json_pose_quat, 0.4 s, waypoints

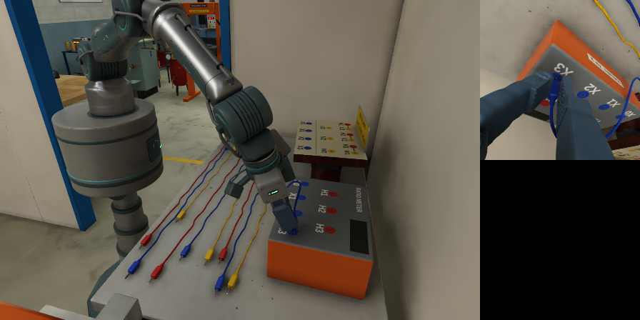R 587 -536 140, 36 10 -93, -10 99 7, 11. Base. Camera 503 -1032 532, -2 89 -46, 100 1 -2
{"arm": {"position": [0.587, -0.536, 0.140], "rotation": [0.184, -0.043, 0.981, 0.042], "gripper": 0.011}, "base": [0.000, 0.000, 0.000]}

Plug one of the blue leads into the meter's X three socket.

{"arm": {"position": [0.587, -0.536, 0.132], "rotation": [0.178, -0.042, 0.982, 0.043], "gripper": 0.000}}
